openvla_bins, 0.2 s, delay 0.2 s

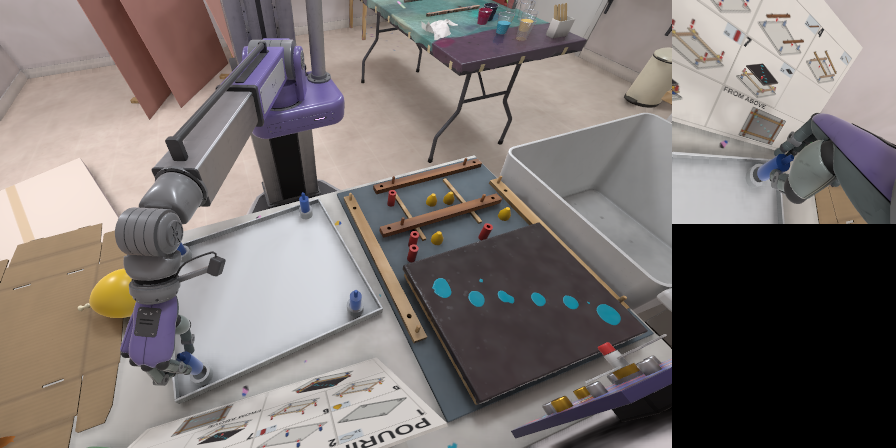R -253 226 527, 3 64 77, -11 76 -64, 16, tips 15 31 121, 24 62 123, 7 63 123, -8 29 64, -17 31 56. Base. Camera 639, -3 -64 -76

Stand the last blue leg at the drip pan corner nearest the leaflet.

128 128 129 129 128 127 4 128 128 128 128 128 128 128 128 128 128 128 128 128 128 128 128 128 128
